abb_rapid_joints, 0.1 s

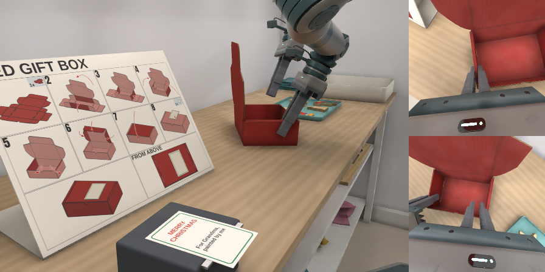R joints 67 37 -100 108 50 -55 56, 570 -93 117, 26 28 -92, 47 -87 -14, 15. L joints 55 20 -105 108 28 -92 125, 494 82 44, 40 19 -90, 43 -90 0, 8. Torso joints 846. Base. Camera 299 1038 315, 39 -87 -29, -91 -41 0
T_ROB_R: MoveAbsJ [66.8,36.9,-100.2,108.4,50.3,-54.8,56.4], vmax, fine, tool0;
T_ROB_R: g_MoveTo 15.5;
T_ROB_L: MoveAbsJ [55.4,20.1,-105.2,108.3,27.7,-92.5,124.8], vmax, fine, tool0;
T_ROB_L: g_MoveTo 8.1;
Set_torso [846.1];
Set_base [0.0,0.0,0.0];

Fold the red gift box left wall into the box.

T_ROB_R: MoveAbsJ [65.5,31.1,-93.8,95.8,78.1,-52.2,36.0], vmax, fine, tool0;
T_ROB_R: g_MoveTo 8.5;
T_ROB_L: MoveAbsJ [55.2,20.0,-105.2,107.7,27.6,-92.0,124.9], vmax, fine, tool0;
T_ROB_L: g_MoveTo 0.0;
Set_torso [845.1];
Set_base [0.0,-0.1,0.0];
